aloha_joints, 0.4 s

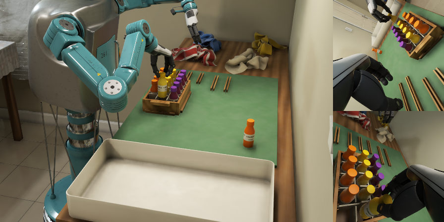R joints 66 31 -54 136 54 -93 38, 388 -42 973, 1 2 -100, 67 74 2, 17, tips 15 30 124, 21 63 125, 4 63 125. L joints 41 83 -23 115 110 -60 -60, 460 332 1004, 37 1 -93, -20 98 -7, 42, tips 15 -18 125, 21 -76 125, 4 -75 125. Torso joints 260. Base. Camera 764 -1460 1560, -22 86 -46, 97 24 0
[0.715, 1.455, -0.394, 2.015, 1.913, -1.043, -1.054, 0.44, 0.015, -0.018, 0.125, 0.021, -0.076, 0.125, 0.004, -0.075, 0.125, 1.150, 0.533, -0.940, 2.381, 0.946, -1.617, 0.668, 0.18, 0.015, 0.030, 0.124, 0.021, 0.063, 0.125, 0.004, 0.063, 0.125, 0.260, 0.000, 0.000, 0.000]

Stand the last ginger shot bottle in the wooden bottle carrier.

[0.714, 1.455, -0.394, 2.015, 1.913, -1.043, -1.054, 0.44, 0.015, -0.018, 0.125, 0.021, -0.076, 0.126, 0.004, -0.075, 0.125, 1.030, 0.574, -1.016, 2.367, 0.802, -1.510, 0.621, 0.03, 0.016, 0.044, 0.120, 0.021, 0.055, 0.123, 0.004, 0.058, 0.123, 0.260, 0.000, 0.000, 0.000]
